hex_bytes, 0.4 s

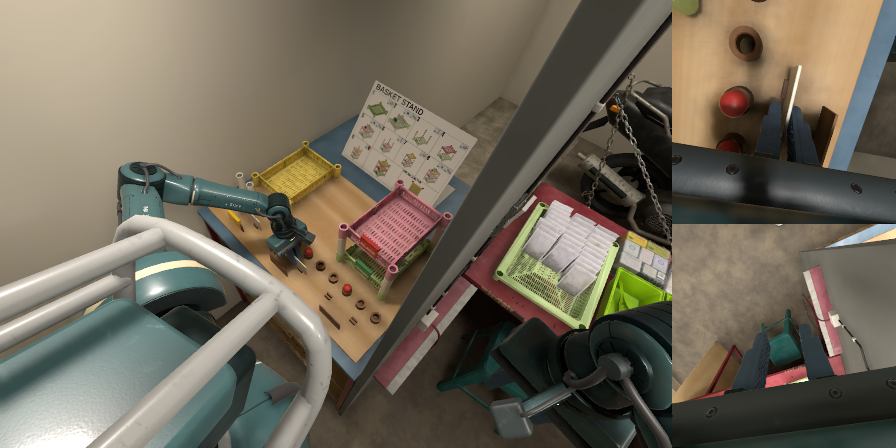R 232 425 54, 0 100 0, -59 0 81, 32. L -77 854 470, 18 97 -18, -71 0 -70, 8. Base. Camera 897, 4 82 58, 100 -5 0

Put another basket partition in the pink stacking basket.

800800800800800800B647F880B7FD800800800FEF800800800
